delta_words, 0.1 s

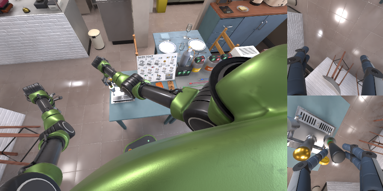R -294 773 519, -22 96 -18, -73 -28 -62, 37, tips 0 -27 145, 12 27 146, -12 27 147. L -686 772 322, -35 88 33, 37 45 -82, 126, tips 0 75 145, 12 -74 147, -12 -74 147. Base. Head -27 63. Camera 1816, 0 89 45, 100 0 0

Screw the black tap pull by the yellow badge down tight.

R left 1 ccw 36 open 1t500499500i500500500m500501500 L right 0 B500500500 E499500
